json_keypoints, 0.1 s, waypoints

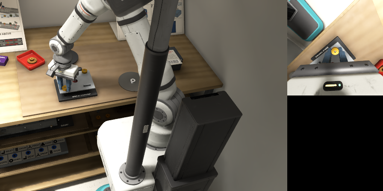R 398 293 75, -1 0 -100, 57 82 0, 23. Base. Camera -541 402 981, 63 -33 -70, -34 -93 13
{"arm": {"points": [398.6, 292.8, 194.6, 385.4, 275.1, 74.6, 410.1, 310.5, 74.5]}, "base": [0.0, 0.0, 0.000]}

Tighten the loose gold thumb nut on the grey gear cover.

{"arm": {"points": [399.0, 292.0, 194.8, 390.3, 286.1, 74.9, 406.1, 298.5, 74.8]}, "base": [0.9, 0.0, 0.000]}
